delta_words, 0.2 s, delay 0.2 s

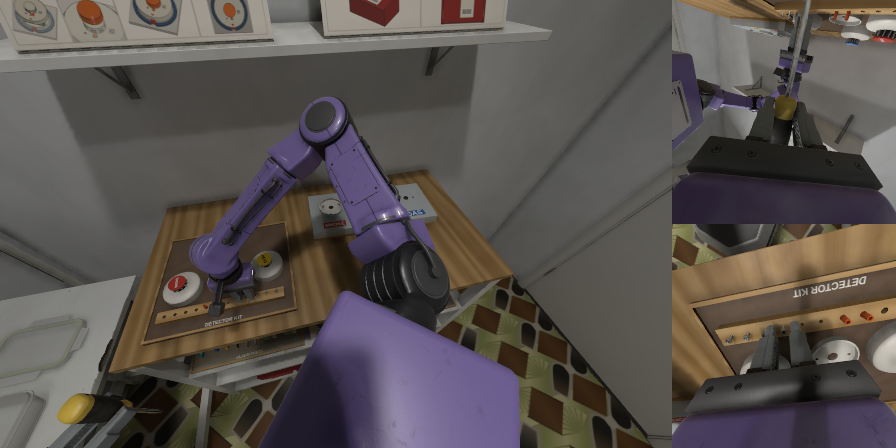R -250 596 257, 0 100 0, -97 0 -23, 20. L -344 454 10, 46 6 89, -89 0 46, 29. Base. Head -62 49. Camera 647, 0 76 66, 100 0 0

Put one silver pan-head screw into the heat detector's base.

R down 2 tipaway 0 close 20 L right 0 close 29 B500500500
